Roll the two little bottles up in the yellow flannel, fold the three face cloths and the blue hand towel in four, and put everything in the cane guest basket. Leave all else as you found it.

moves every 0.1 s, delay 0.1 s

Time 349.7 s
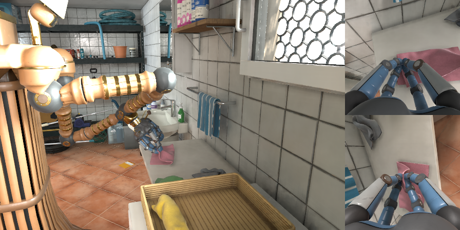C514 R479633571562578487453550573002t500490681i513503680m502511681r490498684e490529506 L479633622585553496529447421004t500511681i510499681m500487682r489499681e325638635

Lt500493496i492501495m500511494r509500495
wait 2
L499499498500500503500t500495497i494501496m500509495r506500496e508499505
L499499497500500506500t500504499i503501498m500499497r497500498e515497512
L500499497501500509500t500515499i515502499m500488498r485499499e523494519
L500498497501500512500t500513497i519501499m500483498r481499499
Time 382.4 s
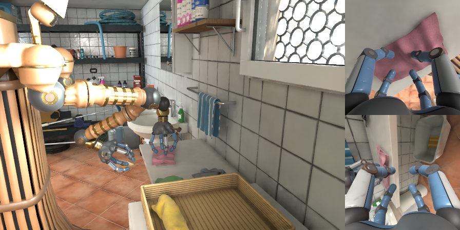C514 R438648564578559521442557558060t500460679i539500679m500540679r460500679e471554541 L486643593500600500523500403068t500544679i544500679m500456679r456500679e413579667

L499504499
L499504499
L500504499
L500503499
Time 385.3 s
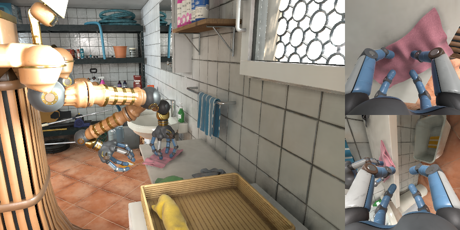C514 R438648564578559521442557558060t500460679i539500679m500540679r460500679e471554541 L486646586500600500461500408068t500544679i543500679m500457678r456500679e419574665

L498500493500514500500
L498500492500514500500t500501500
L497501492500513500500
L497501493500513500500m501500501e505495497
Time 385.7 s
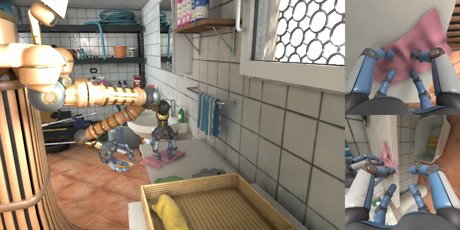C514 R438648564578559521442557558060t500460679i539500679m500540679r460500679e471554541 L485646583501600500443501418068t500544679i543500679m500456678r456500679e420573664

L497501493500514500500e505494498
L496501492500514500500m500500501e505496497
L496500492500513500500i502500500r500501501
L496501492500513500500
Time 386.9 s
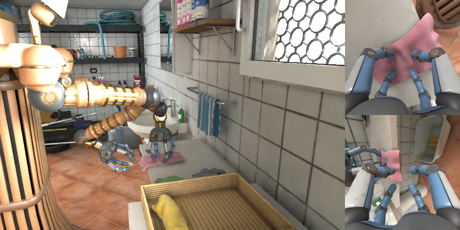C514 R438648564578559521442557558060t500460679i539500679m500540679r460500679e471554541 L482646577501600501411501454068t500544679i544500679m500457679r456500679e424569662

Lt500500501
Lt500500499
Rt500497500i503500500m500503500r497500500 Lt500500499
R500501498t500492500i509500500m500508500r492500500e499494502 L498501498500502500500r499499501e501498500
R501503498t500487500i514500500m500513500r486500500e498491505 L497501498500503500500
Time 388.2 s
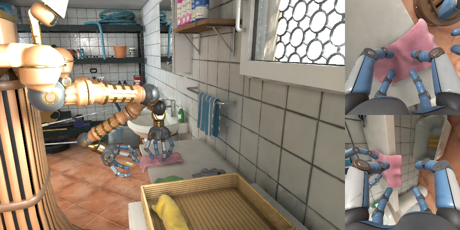C514 R442653564578558521442557558100t500440679i559500679m500560679r441500679e470550543 L481643576501600500408501461069t500544679i544500679m500456679r456500679e424566663

R502500500 L499492499t500499500
L499494499
R500500499
hold
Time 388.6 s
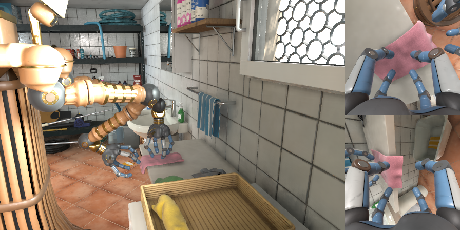C514 R442653564578559521442557558100t500440679i559500679m500560679r440500679e470550543 L481640576501600500408501461068t500543679i544500679m500456679r456500679e424566663

hold
hold
R501500499 L501495502
R502501500 L503491507
R504502501 L504487513
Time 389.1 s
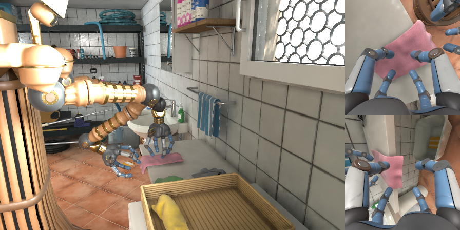C514 R443653564578559521442557558100t500440679i559500679m500560679r440500679e470550542 L481639578501600500408501461068t500543679i544500679m500456679r456500679e424564664

R505503501 L505485516e495488509
R507503501 L505484519
R508503500 L504483522
R509502501 L502485523
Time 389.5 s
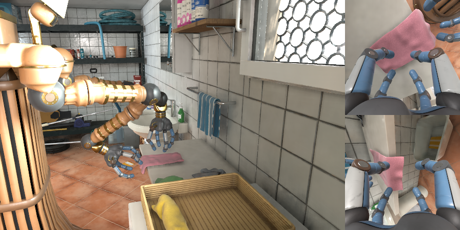C514 R446655565578558521442557558100t500440679i559500679m500560679r440500679e471549541 L484632587501600500408501461068t500543679i544500679m500456679r456500679e420559669

R509501501 L500488523
R509500501 L499490524
R509499502 L497492525e486492513
R509499502e502490498 L496493525
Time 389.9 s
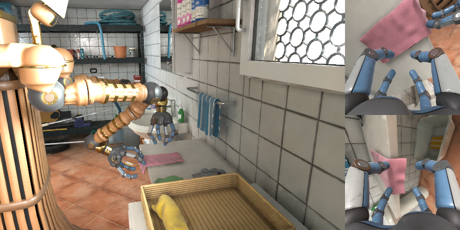C514 R451655566578558521442557558100t500440679i559500679m500560679r441500679e473547539 L483628598501600500408501461068t500543679i544500679m500456679r456500679e414557675

R509499502e503490497 L496493525
R510499502 L495494526
R511500501 L495495527
R511499501 L494495528
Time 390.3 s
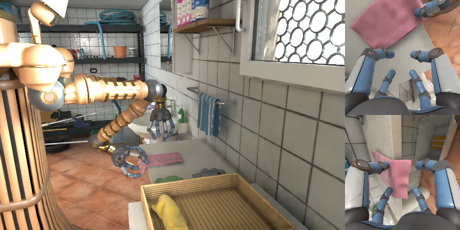C514 R455655568578559521442557558100t500440679i559500679m500560679r441500679e475544537 L481625610501600500408501461068t500543679i544500679m500456679r456500679e405555681

R511499502 L493495528
R509499502 L492497525
R508499501 L493498521e485496509
R506500500 L495498515
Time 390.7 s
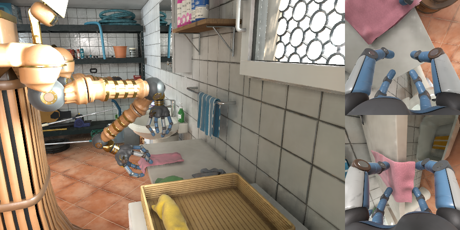C514 R459655569578558521442557558100t500440679i559500679m500560679r441500679e476542536 L479624620501600500408501461068t500543679i544500679m500456679r456500679e398554685

R503500500 L496498510
R501499500 L498499504
hold
hold
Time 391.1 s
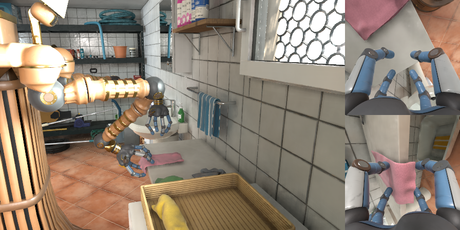C514 R461655569578559521442557558100t500440679i559500679m500560679r441500679e477541534 L478624624501600500408501461068t500543679i544500679m500456679r456500679e395553687

hold
R501499499
R503499500
R505498500
R505497500
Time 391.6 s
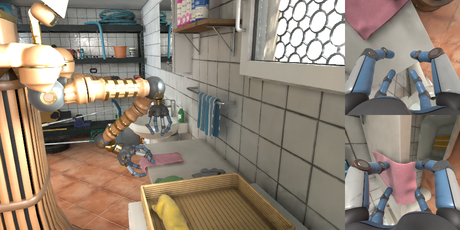C514 R462655570578559521442557558100t500440679i559500679m500560679r441500679e477540534 L478624624501600500408501461068t500543679i544500679m500456679r456500679e395553687

R502495500
R498494499e499493502
R496493498
R496492498
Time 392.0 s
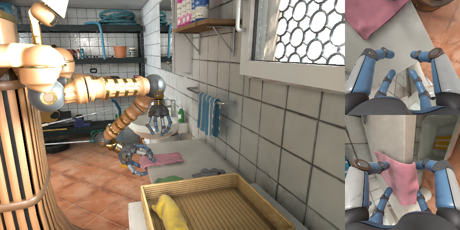C514 R462653570578559521442557558100t500440679i560500679m500560679r441500679e477538534 L478624624501600500408501461068t500543679i544500679m500456679r456500679e395553687

R496492498
R495492497
R495492498
R495493498
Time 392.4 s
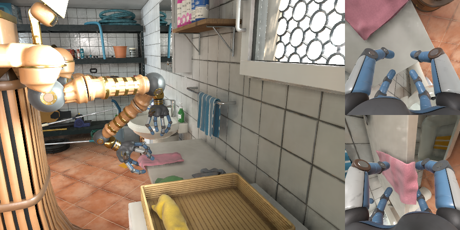C514 R460649569578559521442557558100t500440679i560500679m500560679r441500679e477536534 L478624624501600500408501461068t500543679i544500679m500456679r456500679e395553687

R496493498
R497492498
R497493498
R498494498
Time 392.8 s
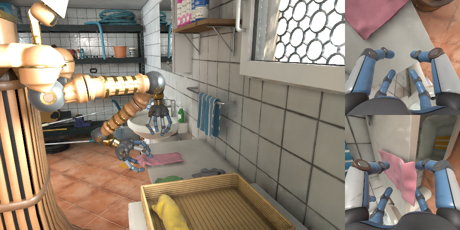C514 R459646569578559521442557558100t500440679i560500679m500560679r441500679e477534534 L478624624501600500408501461068t500543679i544500679m500456679r456500679e395553687

R499495499
R499496499
hold
hold
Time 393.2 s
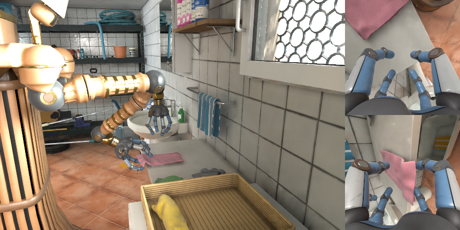C514 R459645569578559521442557558100t500440679i560500679m500560679r441500679e477534534 L478624624501600500408501461068t500543679i544500679m500456679r456500679e395553687

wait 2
R498500499t500504500i495500500m500495500r505500500
R497501499t500510500i489500500m500490500r511500500
R497501499t500512500i487500500m500488500r513500500
R497501499t500512500i487500500m500488500r513500500
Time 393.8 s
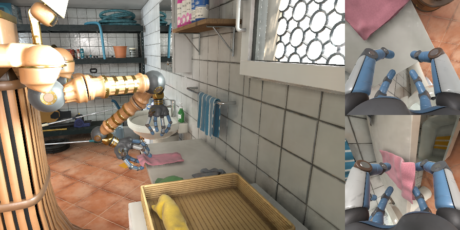C514 R458645569578559521442557558083t500449679i551500679m500551679r450500679e477534534 L478624624501600500408501461068t500543679i544500679m500456679r456500679e395553687

Rt500512500i487500500m500488500r513500500
R497500499t500512500i487500500m500488500r513500500
R497501499t500511500i494500500m500488500r506500500
R497501499t500505500i494500499m500494499r506500499
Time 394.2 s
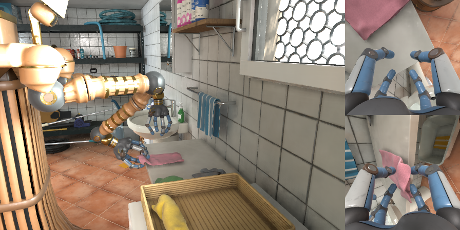C514 R457646569578559521442557558057t500463679i537500679m500539679r463500680e477535534 L478624624501600500408501461068t500543679i544500679m500456679r456500679e395553687

R497500499t500501500m500498499
R497500499t500505498i489500496m500492497r511500496
R497501499t500510495i483500493m500485494r517500493
Rt500513494i480500491m500480491r520500491
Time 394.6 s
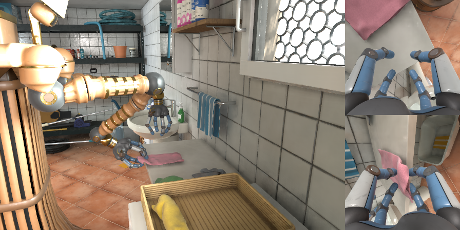C514 R456646569578559521442557558038t500471677i526500676m500528676r474500676e476536535 L478624624501600500408501461068t500543679i544500679m500456679r456500679e395553687

R498500499i487500494m500487494r513500494
R498500499t500502500i497500500m500498500r503500500
R498500499t500498502i504500503m499504503r496500503
R498500499t500496503i505500504m499506504r494500504
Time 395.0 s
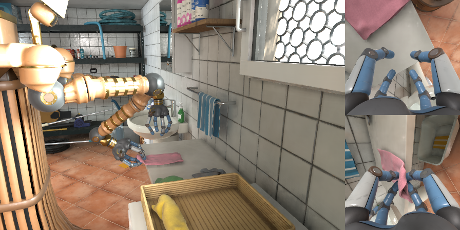C514 R456647569578559521442557558024t500476675i518500673m501520673r482500673e476537536 L478624624501600500408501461068t500543679i544500679m500456679r456500679e395553687

R498500499i505500503m499506503r494500503e498497503
R498500499t500497502i505500503m500505503r495500503e498497503
R498500500i504500502m500504502 L499499499
Ri503500502r497500502
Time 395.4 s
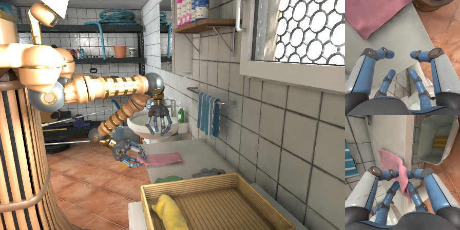C514 R455647569578559521442557558033t500473677i523500676m500526677r477500676e475537537 L478624624501600500408501461068t500543679i544500679m500456679r456500679e395553687

R499500499t500499501i502500501m500502501
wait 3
R500499499t500504498i494500498m500495498r505500498
Rt500511495i485500493m500485493r515500493
Rt500517491i476500486m500476487r524500486
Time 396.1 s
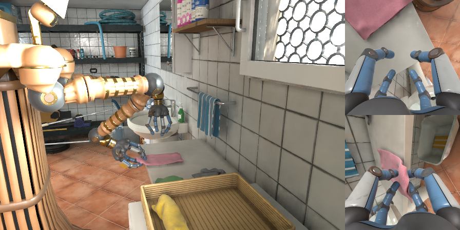C514 R455647569578559521442557558032t500474677i523500677m500525677r477500677e475537537 L478624624501600500408501461068t500543679i544500679m500456679r456500679e395553687

Rt500515492i479500487m500479488r521500487
R499500499i484499490r516501490
R499501499i487497492r514501492
hold
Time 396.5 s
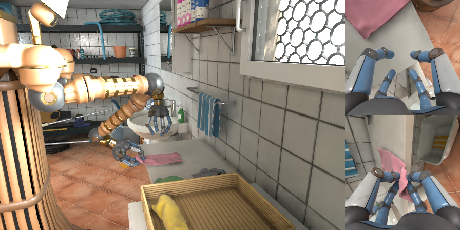C514 R455647569578559521442557558014t500482673i512503671m503515672r486499672e475537537 L478624624501600500408501461068t500543679i544500679m500456679r456500679e395553687

R498501498
hold
hold
R499500499
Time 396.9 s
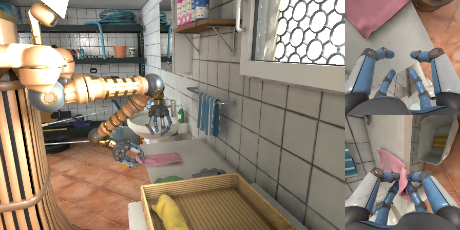C514 R455648569578558521442557558014t500482673i512503671m503515672r487499672e475538537 L478624624501600500408501461068t500543679i544500679m500456679r456500679e395553687

R499501499
hold
R499500499
hold
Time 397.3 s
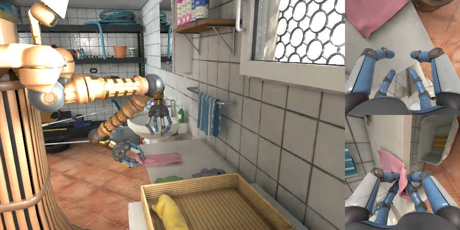C514 R454648569578558521442557558014t500482673i512503671m503515672r487499672e475538537 L478624624501600500408501461068t500543679i544500679m500456679r456500679e395553687

hold
R500495499500500501500
R501490499499500503500
R503484500499500505500
R505480500499500506500
